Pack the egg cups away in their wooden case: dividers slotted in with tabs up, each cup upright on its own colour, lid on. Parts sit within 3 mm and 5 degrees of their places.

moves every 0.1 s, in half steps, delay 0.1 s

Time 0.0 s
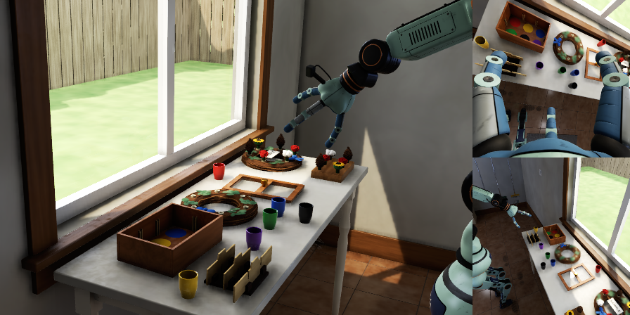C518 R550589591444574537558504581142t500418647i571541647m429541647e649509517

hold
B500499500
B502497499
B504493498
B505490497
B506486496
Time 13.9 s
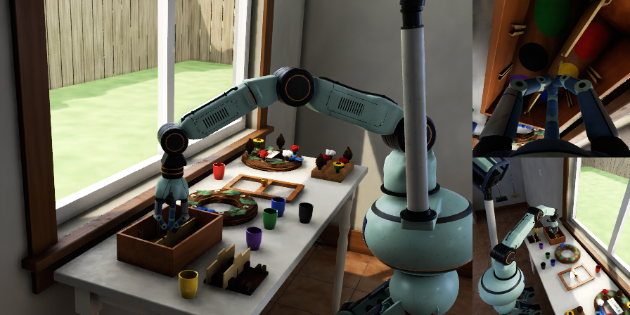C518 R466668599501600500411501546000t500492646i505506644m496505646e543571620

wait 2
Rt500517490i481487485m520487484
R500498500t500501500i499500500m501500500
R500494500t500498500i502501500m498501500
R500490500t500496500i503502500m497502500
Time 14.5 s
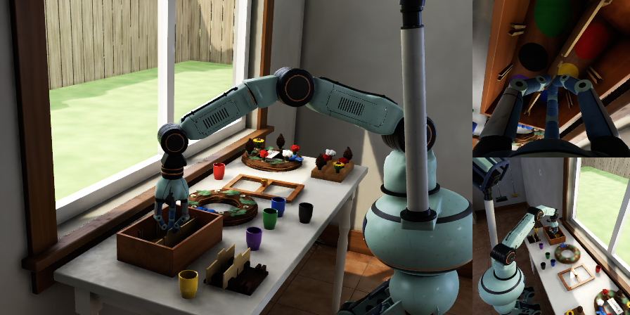C518 R466668599501600500411501546002t500491647i506507645m494507646e543570620

R501476498t500490499i509504500m490504499
R505458496t500487499i510504501m489504500
R521436480t500490500i509503501
R542428461500498500500t500496501i506501501m494502501
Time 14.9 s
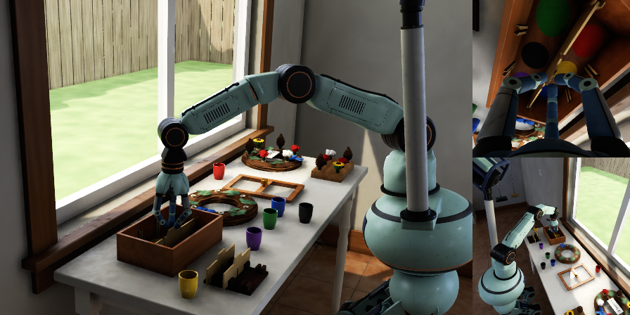C518 R467663599501600500411501546017t500482646i513510645m487509646e545567620

R566446441
R580472427500496500500
R588492420m499500500
R589502421501496498500
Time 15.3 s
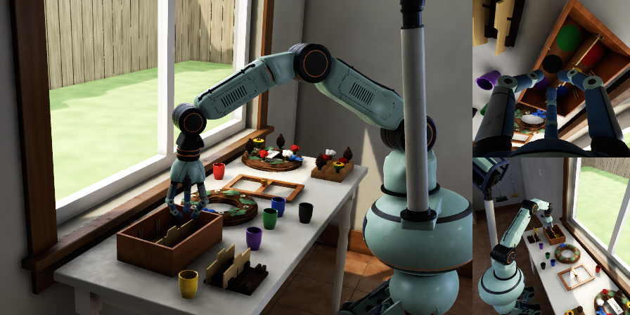C518 R482651585500600500410500544027t500478647i518510646m482511647e556550615

R587514421501496498500
R580524427498496499500
R553536452
R524540480
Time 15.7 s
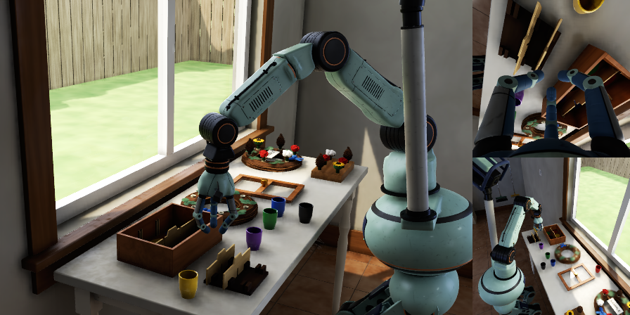C518 R500655569500600500409500542027t500478647i518510646m481511646e561545608

R505534496
R500520500
R500508500500498500500
hold
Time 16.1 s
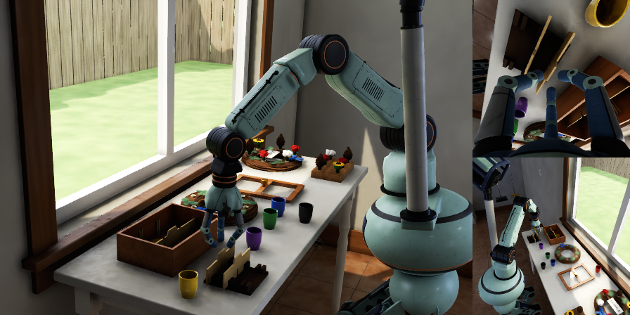C518 R501661567500600500409500542027t500478647i518510646m481511646e560547607

hold
R498518503t500506499i496498500m504497500
R496532502500498500500
R496532502t500505500
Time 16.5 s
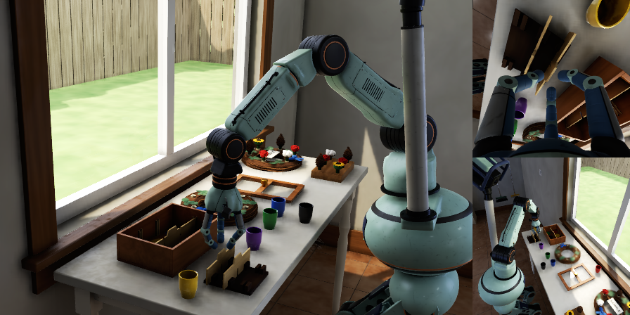C518 R501662568500600500409500541026t500479647i518510646m482511647e560548607

R499522502t500504500i496498500m504497500
R502514501t500504500i496498500m504498500
Rt500505500m504498500
Rt500504500i496498500m505498500
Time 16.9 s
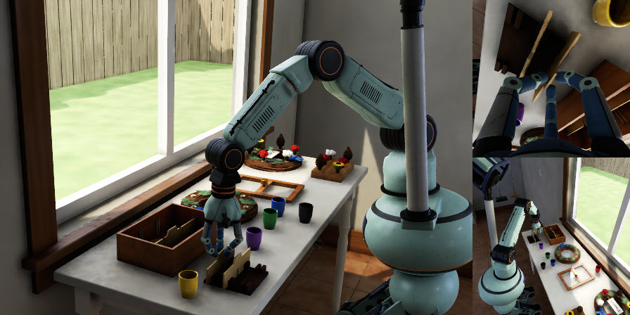C518 R501668568500600500408500540013t500486646i513507646m487507647e558551606

Rt500504500i496498500m505498500
Rt500499500i496497500m505497500
Rt500499500i496497500m500499500
Ri495497500
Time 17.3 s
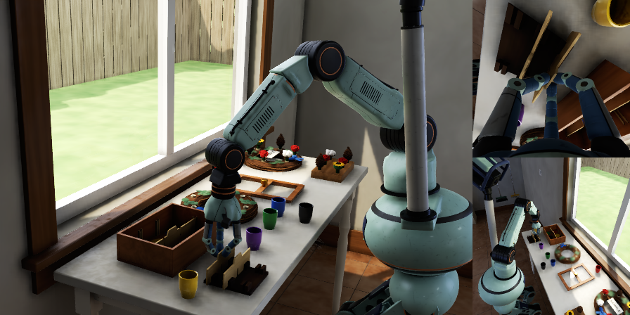C518 R501668568500600500408500540007t500488647i510506647m491506647e558551606

Ri495497500
R500496500t500507497i492495495m509494495
R500488500t500520489i478486482m525486482
R500470500t500530479i468480465m536480466
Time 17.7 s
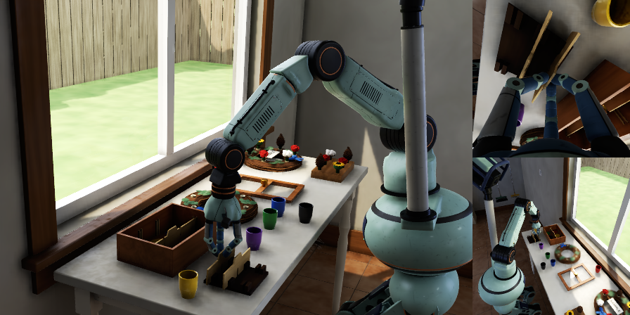C518 R501667568500600500408500540002t500488647i505504647m492504646e558550606

R499448502500498500500t500532476i466479461m536479462
R497418505500488500500i466479462m536479463
R492402511500476500500t500530478
R475416532500462500500
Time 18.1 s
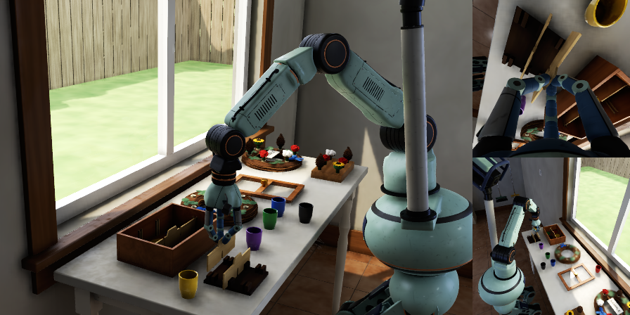C518 R500653569500600500406500534000t500490645i504503645m494503645e563543610

R461446553500448500500
R455472561502442501500
R456488560503442500500
R455494557503440500500
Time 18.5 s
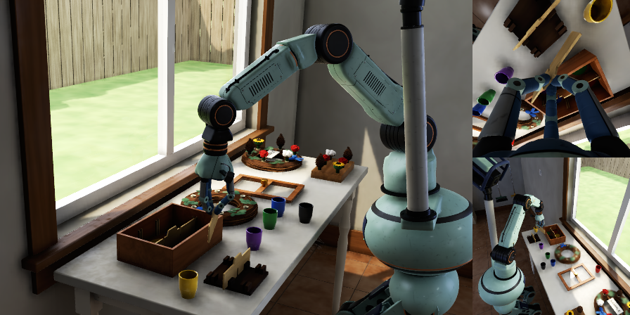C518 R492643580500600500400500497000t500490645i504503645m494503645e562542616

R457498558500440500500
R456500560500440500500
R454504563502442501500
R449510567502442501500
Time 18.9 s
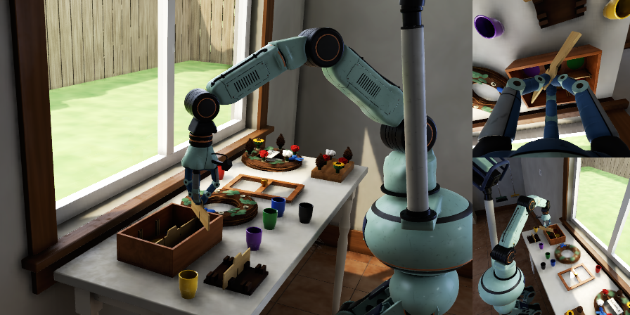C518 R483642592501600500411500454000t500490645i504503645m494503645e557546621

R445514571502444501500
R455518561502458501500
R470520543502478501500
R483518520502490501500
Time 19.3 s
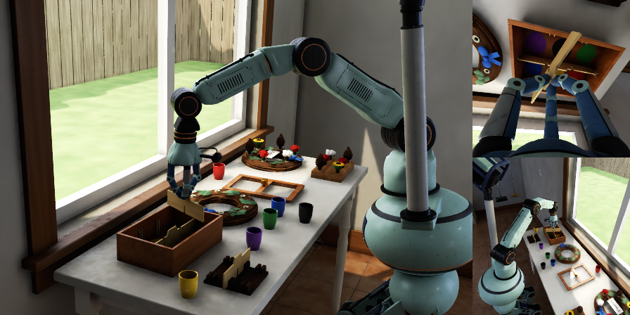C518 R473645605501600500431500428000t500490645i504503645m494503645e552552625

R495514507
R500508500
hold
hold
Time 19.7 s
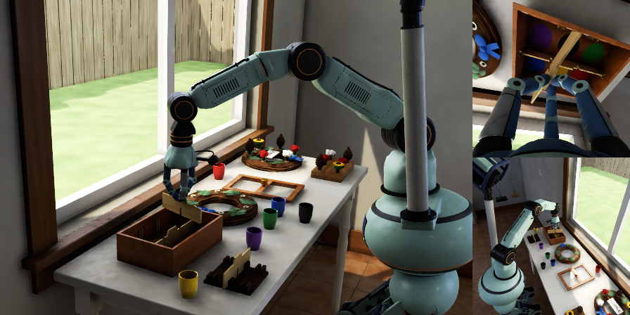C518 R471648608500600500434500425000t500490645i504503645m494503645e550554626

hold
R498508496499498502500
R496516495497496500500
R498520496498490499500
R498520499500482500500
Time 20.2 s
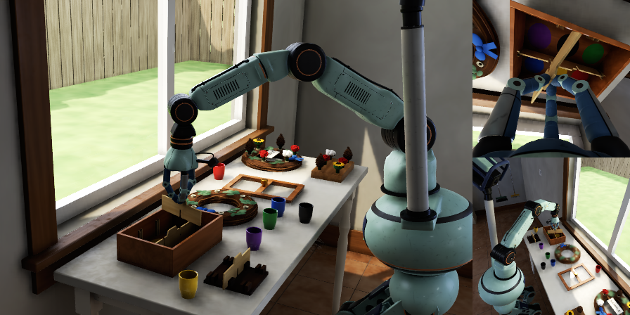C518 R471651607500600499436500423000t500490645i504503645m494503645e550556625

R500516500500474500500
R503512500500470500500
R501508498500476500500
R500508500500484500500
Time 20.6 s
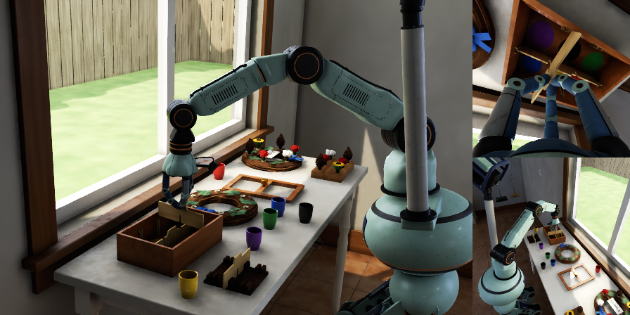C518 R471654607500600499451500413000t500490645i504503645m494503645e549557625

R500512500
R500516500
R500524500
R500532500
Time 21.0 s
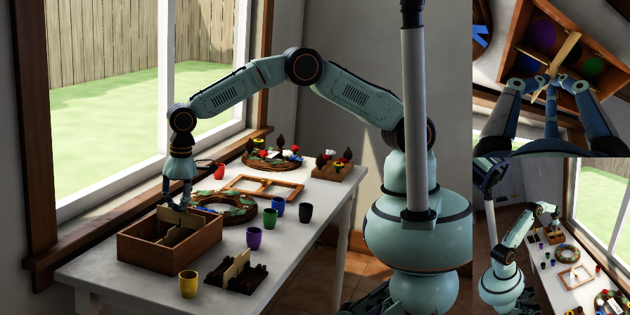C518 R471657607500600499456499410000t500490645i504503645m494503645e548559625

R500536500
R500536500
R500534500
R500530500
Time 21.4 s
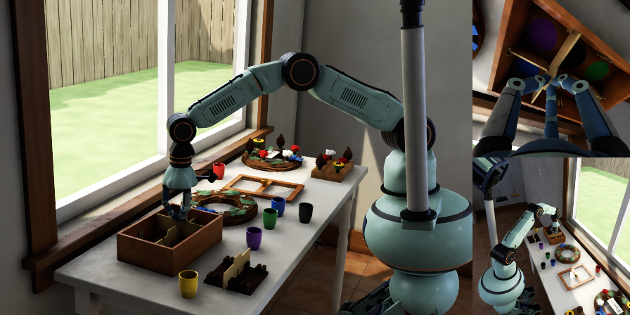C518 R471664607500600499456500410000t500490645i504503645m494503645e546562625

R500522500
R500516500
hold
hold
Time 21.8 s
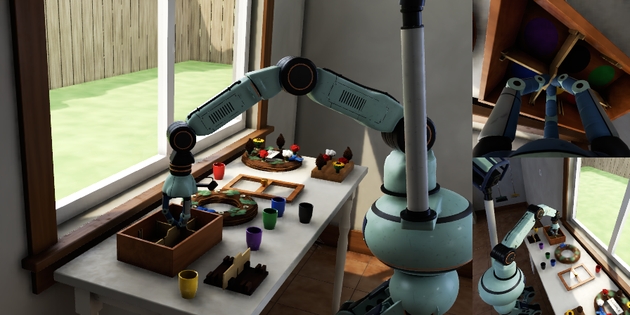C518 R471668607500600499455500410000t500490645i504503645m495503645e545564625

Rt500516490i480488484m521488484
R500502500t500499500i499500500m501500500
R500500500t500498500i502501500m498501500
R500494500t500496500i503502500m497502500
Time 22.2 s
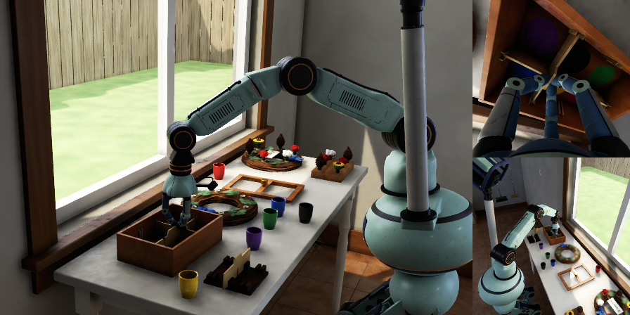C518 R471668607500600499455500410001t500488646i505504646m493504646e545564625

R500478500t500490500i511506500m490505500
R502456497500502500500t500488500i512506500m490505500
R518436481500514500500t500492501m491505501
R536426462500530500500t500498501
